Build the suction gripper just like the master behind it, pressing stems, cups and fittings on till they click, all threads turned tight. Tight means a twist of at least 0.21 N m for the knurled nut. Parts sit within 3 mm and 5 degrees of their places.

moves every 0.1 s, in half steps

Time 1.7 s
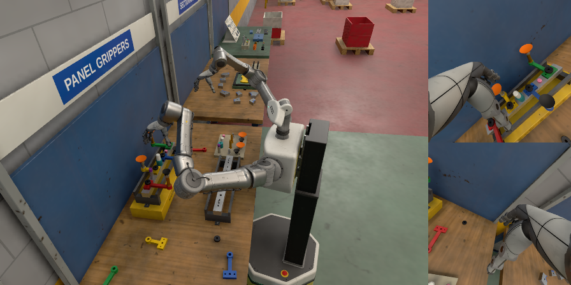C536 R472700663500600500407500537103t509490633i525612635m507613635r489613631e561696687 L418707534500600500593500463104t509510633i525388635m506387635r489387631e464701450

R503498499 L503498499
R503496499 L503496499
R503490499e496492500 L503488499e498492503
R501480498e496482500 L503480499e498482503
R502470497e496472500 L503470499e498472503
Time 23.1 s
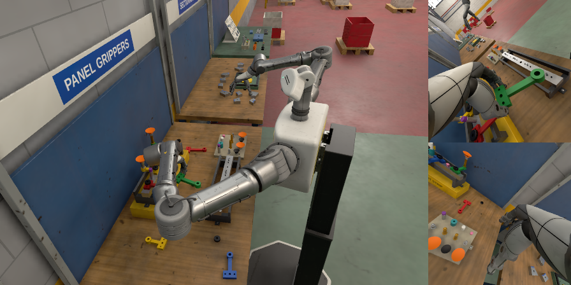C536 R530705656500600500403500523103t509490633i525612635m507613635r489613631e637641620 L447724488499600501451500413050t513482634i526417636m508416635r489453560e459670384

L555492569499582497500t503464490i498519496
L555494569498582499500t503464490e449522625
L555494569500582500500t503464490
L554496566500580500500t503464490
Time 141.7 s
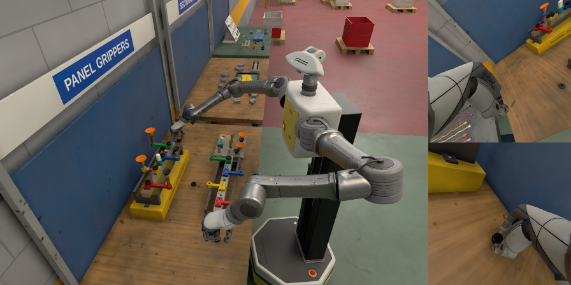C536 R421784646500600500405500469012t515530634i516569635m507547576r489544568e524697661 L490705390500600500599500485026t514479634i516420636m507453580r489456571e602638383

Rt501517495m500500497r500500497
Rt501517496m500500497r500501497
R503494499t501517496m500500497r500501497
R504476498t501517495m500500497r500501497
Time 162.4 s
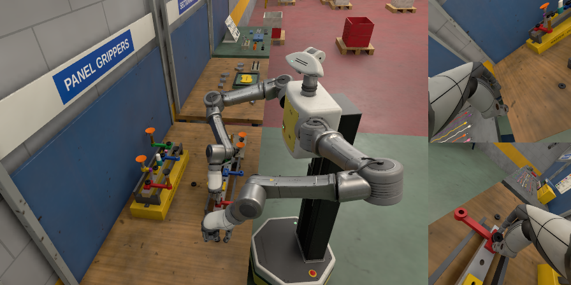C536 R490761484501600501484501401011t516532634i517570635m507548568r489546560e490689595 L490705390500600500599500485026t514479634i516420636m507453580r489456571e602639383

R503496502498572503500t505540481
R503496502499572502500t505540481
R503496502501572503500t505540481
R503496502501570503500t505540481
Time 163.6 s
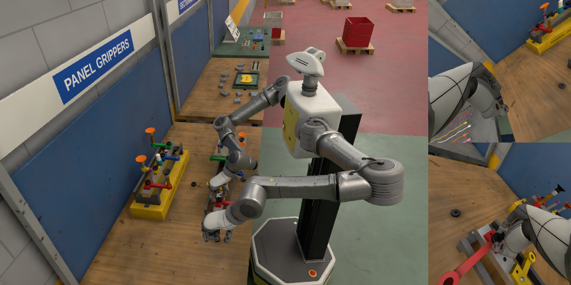C536 R490761484500600500402500478011t515531634i518569635m507548568r489546560e502717578 L490705390500600500599500485026t514479634i516420636m507453580r489456571e602638383

R503496502502528501500t501512497i500489497
Rt500501500i499501500
Rt500499500i498501500
Ri499501500
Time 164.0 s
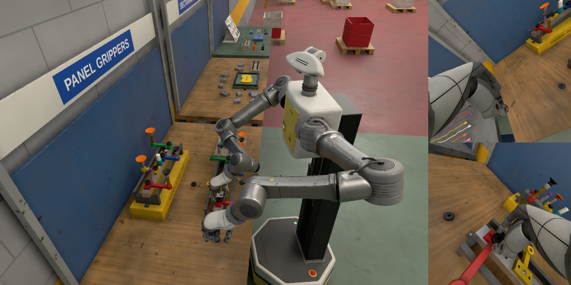C536 R490760484500600500401500490015t515529634i519572636m507548568r489546560e504719575 L490705390500600500599500485026t514479634i516420636m507453580r489456571e602638383

Rt500500499
Rt500498499i499502499
Rt499493499i499506499m500499504r500499503
Rt499493500i498509499m500499506r500498506
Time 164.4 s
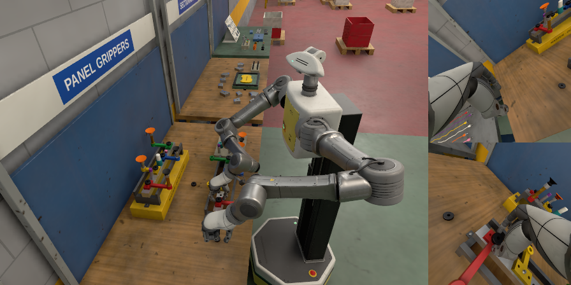C536 R490760484500600501401500490021t514525633i518576635m507548570r489546562e504719575 L490705390500600500599500485026t514479634i516420636m507453580r489456571e602638383

Rt499496500i498506500m500500506r500497507
R502498501499494502500t500499501i499501501m499500507r500498507
R502498501500466500500m499500506
R501498503500434500500i500498500m500499505r500500503e467460557
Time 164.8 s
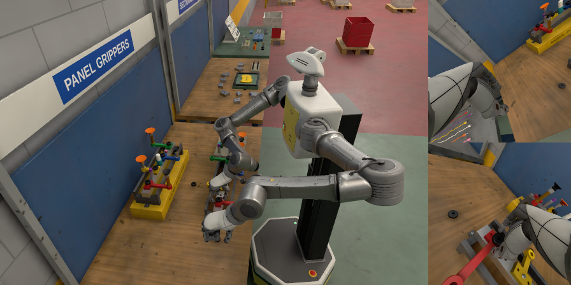C536 R490760484500600501403500474025t514522634i517579636m507547578r489543570e503718577 L490705390500600500599500485026t514479634i516420636m507453580r489456571e602638383

R501498505500416500500t500501500m500500502
R501498505498412499500m500500501
R502498504499412497500m500500501e471444562
R502496501499418497500r500500501
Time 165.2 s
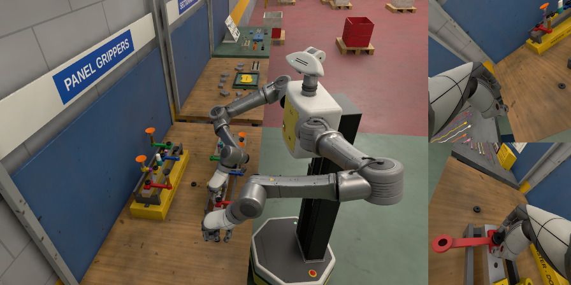C536 R490761484499600502436501423023t514523634i516579635m507547580r489543571e496707591 L490705390500600500599500485026t514479634i516420636m507453580r489456571e602639383

R502496501498448499500
R501496503497480498500
hold
hold
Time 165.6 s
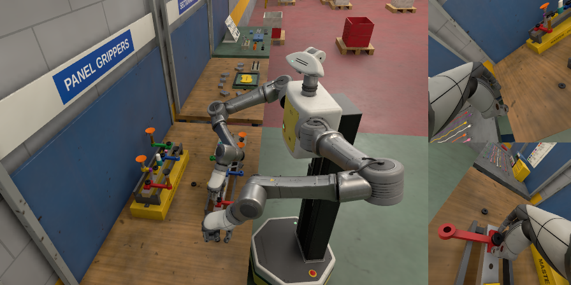C536 R490760484500600501449501414023t514523634i516579635m507547580r489543572e494702595 L490705390500600500599500485026t514479634i516420636m507453580r489456571e602639383

R502500504t500501500i500499500
R502500504t500504499i500496499
Rt502518496i502483496m500500498r500501498
Rt500502500i499499500m500501500r500501500
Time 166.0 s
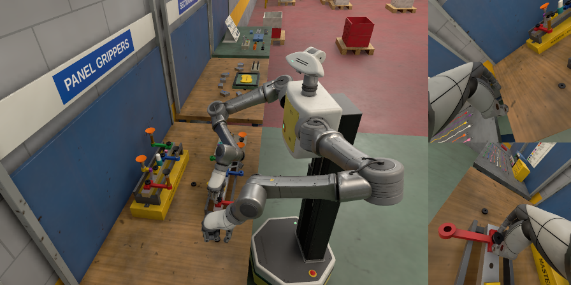C536 R490761484500600501449501414012t515530633i517572634m507547579r489544571e494702595 L490705390500600500599500485026t514479634i516420636m507453580r489456571e602639383

Rt500500501i499503501m500500501
Rt500509498i501490498m499500500r500500499
Rt502528491i504472491m500500497r500500497
Rt505539483i507461483m500500496
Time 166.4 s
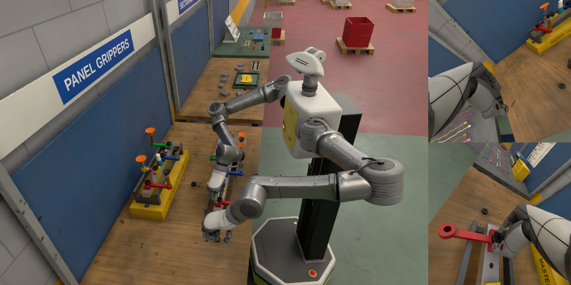C536 R490761484500600501449501414011t516531633i517571634m507547578r489544569e494702595 L490705390500600500599500485026t514479634i516420636m507453580r489456571e602639383

Rt504538483m500500497r500500497
Rt504539483i507463483m500500497r500500497
Rt504539482m500500497r500500497
Rt504539482i507463482m500500497r500500497
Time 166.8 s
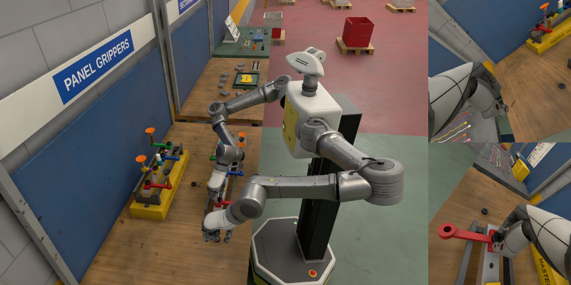C536 R490761484500600500449500414010t516532633i517571634m507547574r489544565e494702595 L490705390500600500599500485026t514479634i516420636m507453580r489456571e602639383

R502498501500498500500t504538482m500500497r500501497
Rt504538483m500500497r500501497
Rt504538482m500500497r500501497
R503498502500504500500t504538482m500500497
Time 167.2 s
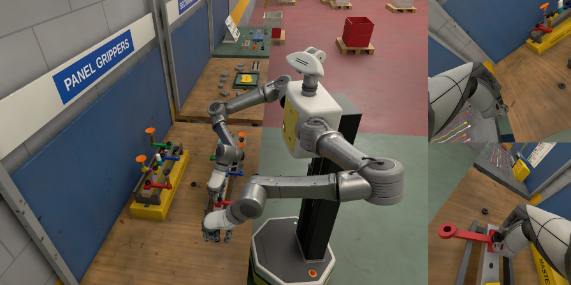C536 R490761484500600501449501414010t516532633i517571634m507547570r489545562e494702595 L490705390500600500599500485026t514479634i516420636m507453580r489456571e602639383

R503498502499520502500t504538482m500501498r500501498
R502498501499538502500t504538483m500501498
R502498501500548500500t504538483m500501499r500501499e513530470
R503498502500550500500t504538482m500501499
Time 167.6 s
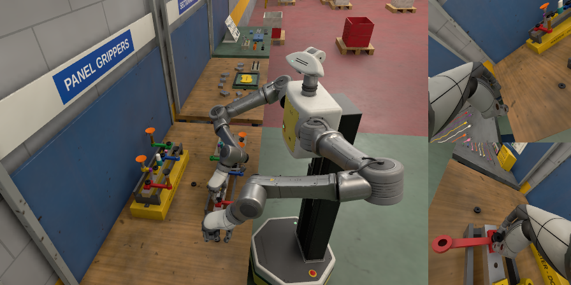C536 R490760484500600500428500430011t516532633i518570635m507548568r489546560e496707592 L490705390500600500599500485026t514479634i516420636m507453580r489456571e602639383

R503498502502552501500t504539482
R502498504502552501500t505539482
R502498501502554501500t505539482
R499498506501554503500t505538482e518524453
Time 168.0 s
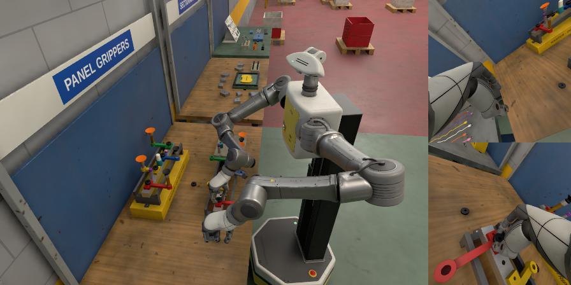C536 R491760483501600500408501460010t516532633i519569634m507549567r489546560e500714584 L490705389500600500599500485026t514479634i516420636m507453580r489456571e602639383

R498498508501554503500t505538482
R497500510502552501500t505538482
R496500514502554501500t504537483e517514450
R497498517502550501500t503528489i502473489e505492455
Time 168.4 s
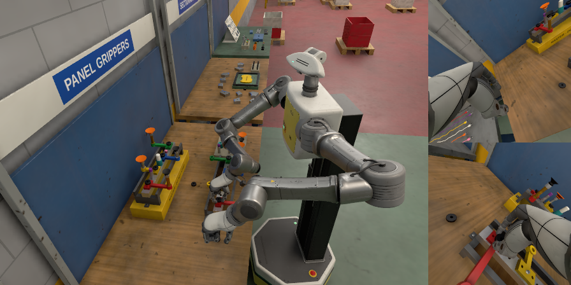C536 R491761482500600499400500495007t516535633i520567634m507549567r489546560e504718574 L490706389500600500599500485026t514479634i516420636m507453580r489456571e602638383

R499498518503534502500t501509497i500491497e499486469
Rt500499500i498502500
Rt500499500
Rt500499500i497500500
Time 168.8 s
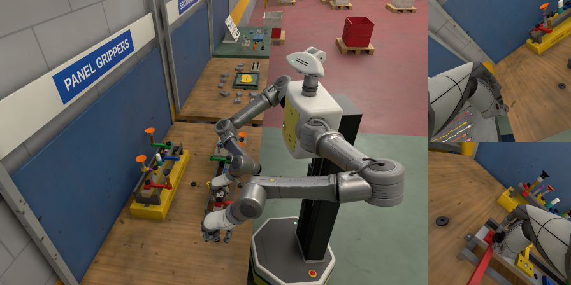C536 R490760484500600500400500506013t515530633i520572635m507549567r489546560e504717571 L490705390500600500599500485026t514479634i516420636m507453580r489456571e602638383

hold
Rt500500499i499500499
Rt499494500i499505500m500499504r500499503
Rt499492500i498508500m500498507r500499506
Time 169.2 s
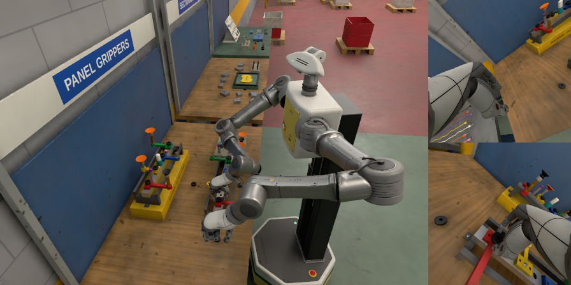C536 R490761484500600501400500506018t515527633i519575635m507548570r489546562e504717571 L490705390500600500599500485026t514479634i516420636m507453580r489456571e602638383

Rt499493501i497508500m500498508r500499506
R501498503500492500500t500497501i498504500m500499507r500499506e491486504
R501498503500460500500i499500500m500500505r500499505e463448532
R501498503500422500500t500501500i500498500m500501504r500498504
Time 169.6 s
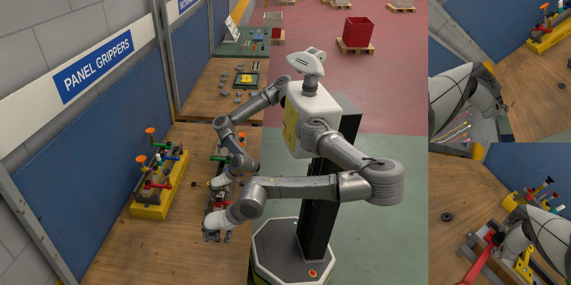C536 R490761484499600501401499487025t514522634i517580635m507547578r489544569e500713573 L490705390500600500599500485026t514479634i516420636m507453580r489456571e602638383

R500498504499402497500
R501498505499398497500
R502496504498398499500r500500501
R503496502498404499500
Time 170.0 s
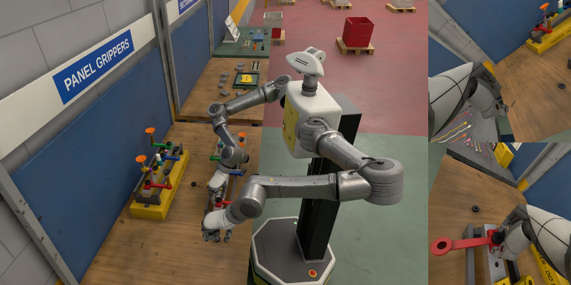C536 R490761485499600502434501425024t514523634i516580635m507547580r489543571e493701589 L490705390500600500599500485026t514479634i516420636m507453580r489456571e602639383

R502494501497438498500
R503496502497476498500
hold
hold
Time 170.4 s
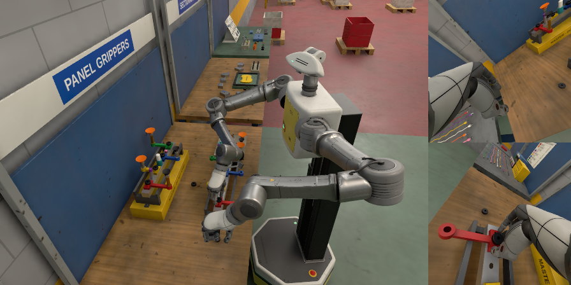C536 R490760484500600500450500414024t514523634i517579635m507547580r489543571e492696594 L490705390500600500599500485026t514479634i516420636m507453580r489456571e602639383

R501500503t500501500
Rt501504500i500496500
R501500503501498498500
Rt501504500
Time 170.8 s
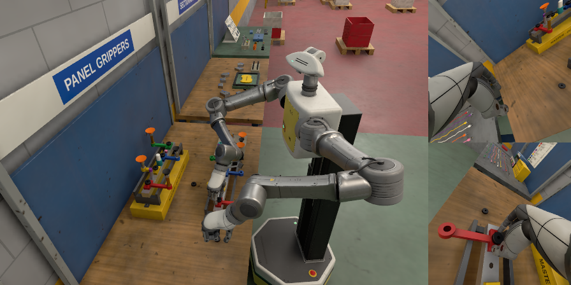C536 R490761484500600501450501413019t515526634i517576635m507547580r489543571e492696594 L490705390500600500599500485026t514479634i516420636m507453580r489456571e602639383

R502498501500500500500t500503500i499497500
Rt500503500i499497500
Rt501503500i500496500
Rt500503500i500496500
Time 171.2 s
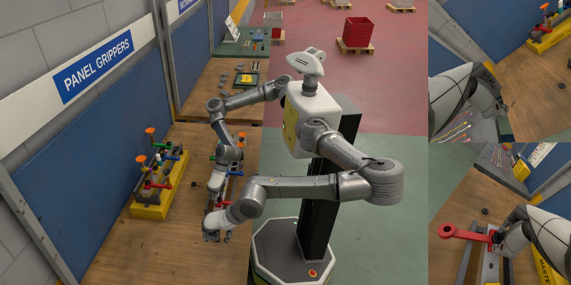C536 R490761484500600501450501413015t515529634i516573635m507547580r489543571e492696594 L490705390500600500599500485026t514479634i516420636m507453580r489456571e602639383

Rt500499500i500496500
Rt500501500i500499500
Rt501516496i502485496m500500499r500500498
Rt503532489i505470488m500500496r500500497
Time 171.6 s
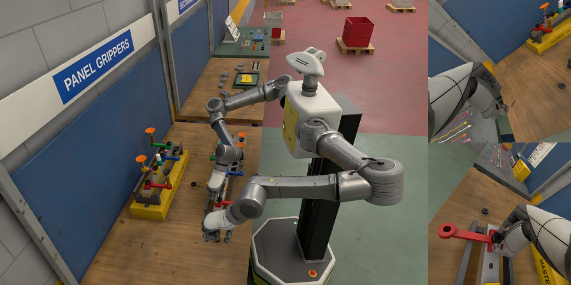C536 R490761484500600501450501413012t515530634i516571635m507547579r489543570e492696594 L490705390500600500599500485026t514479634i516420636m507453580r489456571e602639383

Rt505541482i507461481r500500497
Rt505540482m500500497r500500497
Rt505541481i508461480m500500497r500500497
Rt505540481m500500497r500500497
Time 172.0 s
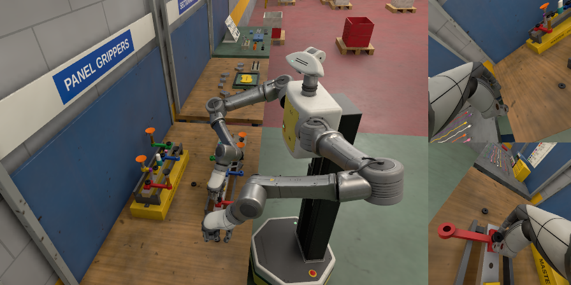C536 R490761484500600501450501414010t516532634i517570635m507547575r489543566e492696594 L490705390500600500599500485026t514479634i516420636m507453580r489456571e602639383

Rt505540481m500500497r500500497
Rt505540481m500500497r500501497
Rt505540481m500500497r500501497
Rt505540481m500500497r500501497
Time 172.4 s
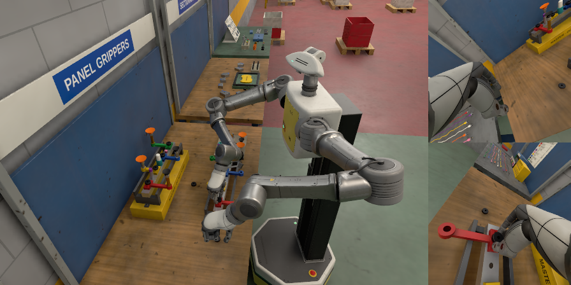C536 R490761484500600501450501413010t516532634i517570635m507548571r489544563e492696594 L490705390500600500599500485026t514479634i516420636m507453580r489456571e602639383

R502498501500512500500t505540481m500500497r500501498
R502498501500530500500t505540481m500501497
R502498501500544500500t505540481r500502499e510528478
R502498501499550502500t505540481
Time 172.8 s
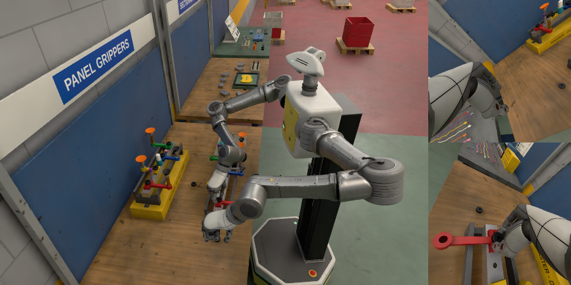C536 R490761484501600500432501427011t515532634i517570635m507548568r489546561e493700592 L490705390500600500599500485026t514479634i516420636m507453580r489456571e602638383

R502498501499552502500t505540481
R502496501502552501500t505540481
R502496501502552501500t505540481i507461481e513524454
R502498501501552503500t505540481
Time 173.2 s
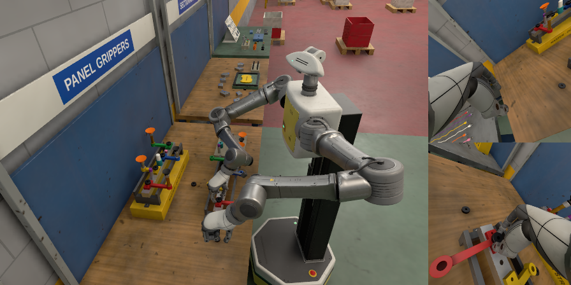C536 R490761484501600500410501456011t515531634i518569635m507549568r489547560e496706585 L490705390500600500599500485026t514479634i516420636m507453580r489456571e602638383

R503496502501552503500t505541481
R503498502502552501500t505541481i506462481e518524448
R502498501500554500500t505541481
R502498501500554500500t505541481e512504447
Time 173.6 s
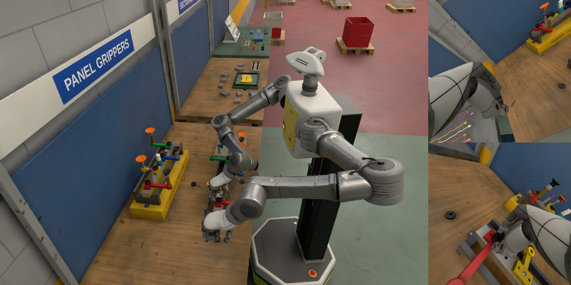C536 R490761484501600500400501491011t515531634i518570635m507549568r489547560e500712576 L490705390500600500599500485026t514479634i516420636m507453580r489456571e602638383

R502498501502544501500t502522493i502479493e504488454
Rt500501500i500499500
R502496508502508501500t500499500i500501500
Ri500501500
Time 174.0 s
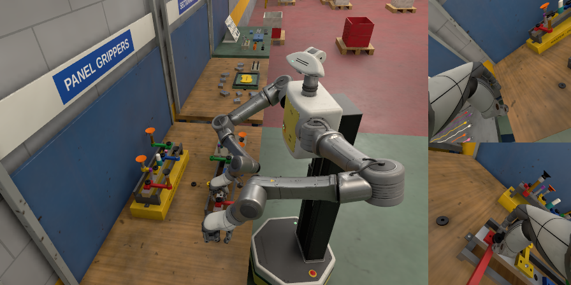C536 R490761484500600500400500505015t515529634i518572635m507549568r489547560e500710571 L490705390500600500599500485026t514479634i516420636m507453580r489456571e602638383

Rt500500499
Rt500500499i500500499
Rt499496500i500504500m500500501
Rt498492500i499509500m500499506r500498505
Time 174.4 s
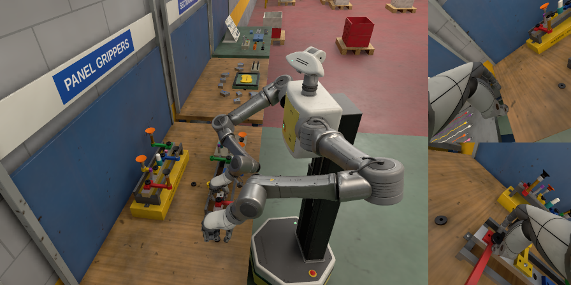C536 R490761484500600500400500505018t515526634i518574635m507548568r489547561e500711571 L490705390500600500599500485026t514479634i516420636m507453580r489456571e602638383

R502498501t499493500i499509500m500498508r500497507
Rt500497500i499504500m500498508r500497507
R501498503500478500500i499500500m499500506r500499506
R501498503500440500500t500501500i499498500m499501504e474466549
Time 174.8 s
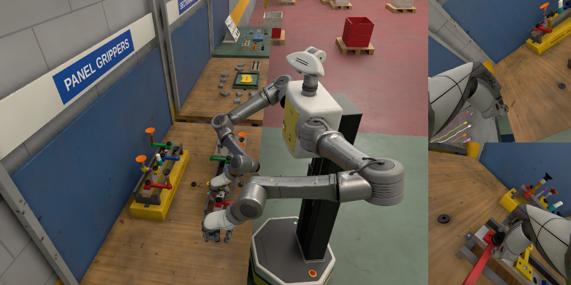C536 R490761484500600501400500494025t514522634i517580635m507547578r489543569e499710572 L490705390500600500599500485026t514479634i516420636m507453580r489456571e602638383

R501498503498410499500t500501500m500501503
R502498504498400499500m500500502r500500501e465440581
R502498504498398499500r500500501
R502498504498398499500
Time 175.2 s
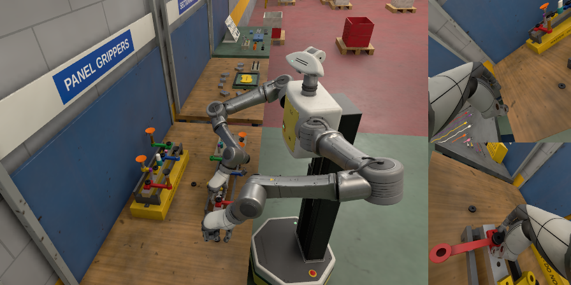C536 R490761484500600502428501431024t514522634i516579635m507547580r489543571e493699587 L490705390500600500599500485026t514479634i516420636m507453580r489456571e602638383

R501496503497418498500
R503496502497458498500
R503496502498488499500i500497500
Ri500499500
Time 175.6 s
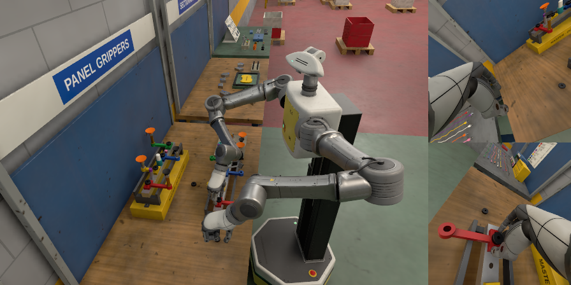C536 R490761484500600501450501413024t514522634i516579635m507547580r489543571e491692593 L490705390500600500599500485026t514479634i516420636m507453580r489456571e602638383

hold
Rt500502500i500498500
Rt500505500i500495500
R502498501t501515497i502485497m500500497r500500497
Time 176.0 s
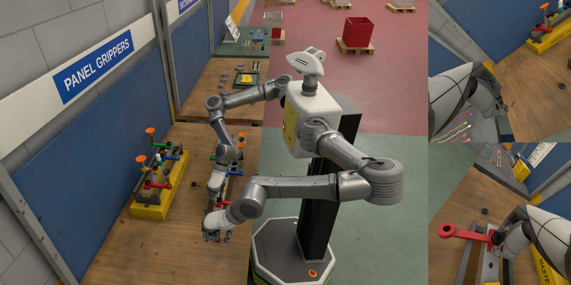C536 R490761484500600501450501414019t514526634i516576635m507547580r489543571e491692593 L490705390500600500599500485026t514479634i516420636m507453580r489456571e602638383

Rt500501500i500499500m500501500r500499500
Rt500500501i499503501m500500501r500500501
R503496502t500511498i501489498m500500501r500501500
Rt503528491i504471490m500500497r500500497
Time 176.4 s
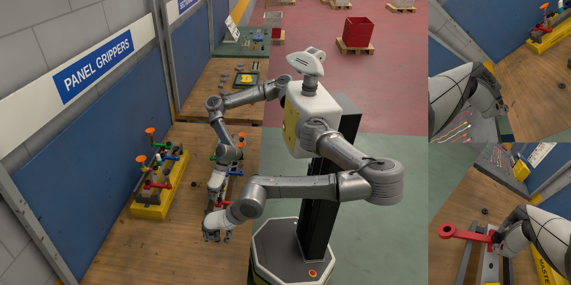C536 R490760484500600501450501414013t515530634i517572635m507547580r489544570e491692593 L490705390500600500599500485026t514479634i516420636m507453580r489456571e602638383

Rt505540482i507460481m500500496r500500497
Rt504538483r500500497
Rt505539482i507462482m500500497r500500497
Rt504539482m500500497r500500497
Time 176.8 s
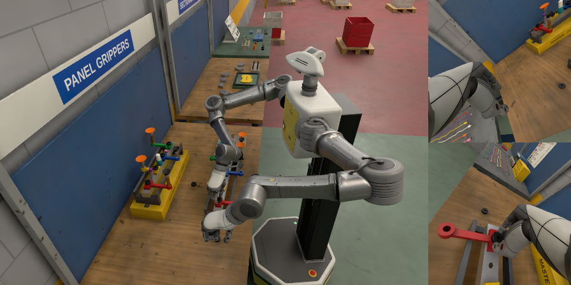C536 R490761484500600501450501414011t516532633i516570634m507547575r489544566e491692593 L490705390500600500599500485026t514479634i516420636m507453580r489456571e602638383

Rt504539482m500500497r500500497
Rt504539482m500500497r500501497
Rt504539482m500500497r500501497
Rt504539482m500500497r500501497
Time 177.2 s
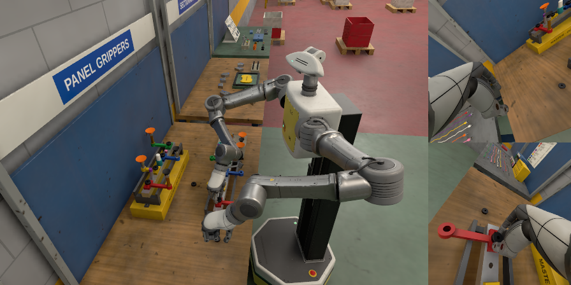C536 R490761484500600501450501414011t516532634i516570635m507547571r489544563e491692593 L490705390500600500599500485026t514479634i516420636m507453580r489456571e602638383

Rt506546475i509455474m500500497r500501498
Rt506548474i510454473m500501498
R502498501498508499500t507550472i511451471m500501498r500502499e500500493
R503496499498522499500t506549473i510451471
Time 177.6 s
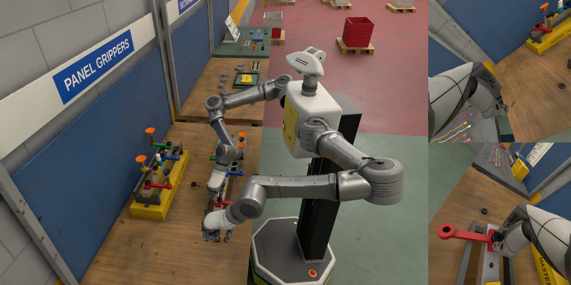C536 R490761485501600500446500416010t516533633i516571634m507548568r489546561e491692593 L490705390500600500599500485026t514479634i516420636m507453580r489456571e602638383

R503496499500534500500t506549472m500501499
R500498500502538501500t506549473
R502498501500540500500t507549472
R502496501499540502500t506549472
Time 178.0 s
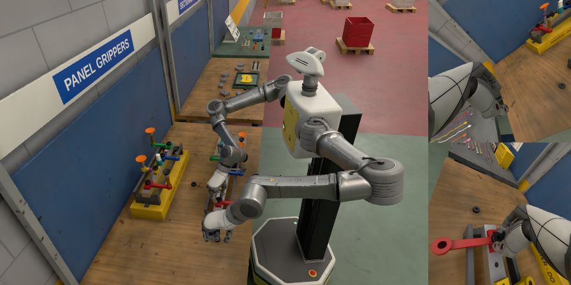C536 R490761485501600500426501432011t516533633i518571634m507549567r489547560e492697590 L490705390500600500599500485026t514479634i516420636m507453580r489456571e602639383

R502498501499542502500t507549472
R502498501502542501500t507549472e509518464
R502498501502536501500t506549472
R502498501502526501500t507549472
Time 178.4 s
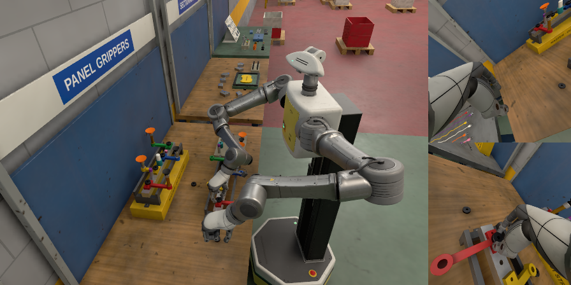C536 R491760484501600500412501452010t516533633i518571634m507549567r489547560e494702585 L490705390500600500599500485026t514479634i516420636m507453580r489456571e602638383

R501498503500500500500t507550472
Rt507548473
Rt506548473
R496498507t506547473
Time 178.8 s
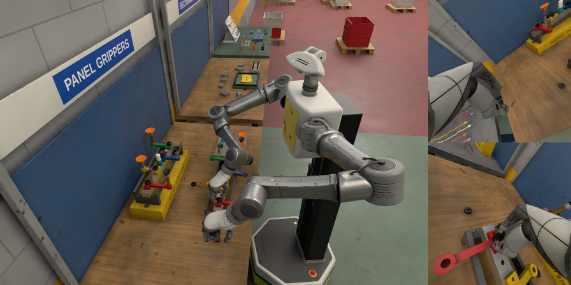C536 R491761484501600500414501450009t516534633i517572634m507549567r489547560e494702585 L490705390500600500599500485026t514479634i516420636m507453580r489456571e602638383

Rt506547473
R501498503500500500500t506547473
Rt506547473
Rt506546474
Rt506546474
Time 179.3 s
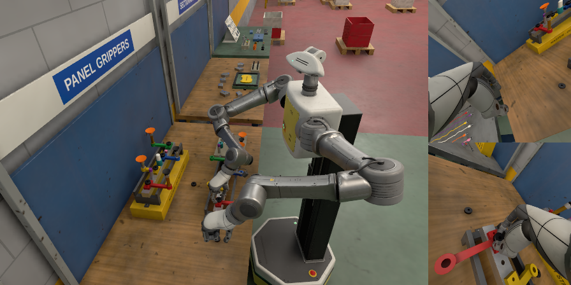C536 R491761484501600499414501450009t516535633i517572634m507549567r489547560e494702585 L490705390500600500599500485026t514479634i516420636m507453580r489456571e602638383

Rt506546474
R502498501500500500500t506546474
Rt506546474
Rt506546474
Rt506546474i510449470
Rt503530487i506466486
Rt500505499i500494499
